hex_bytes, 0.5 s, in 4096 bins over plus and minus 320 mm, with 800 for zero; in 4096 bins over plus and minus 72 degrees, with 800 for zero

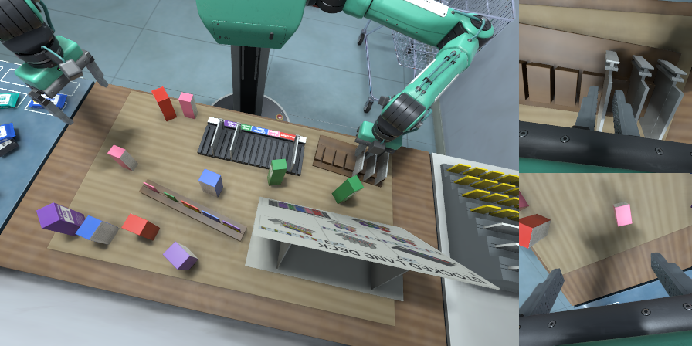R -371 474 374, 0 100 1, -41 1 -91, 110. L 373 657 356, 0 100 0, 95 0 -31, 19. Base. Camera 728, 6 92 39, 100 -7 0

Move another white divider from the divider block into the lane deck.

8008008008008008000008038018038018077F6FFA800800800
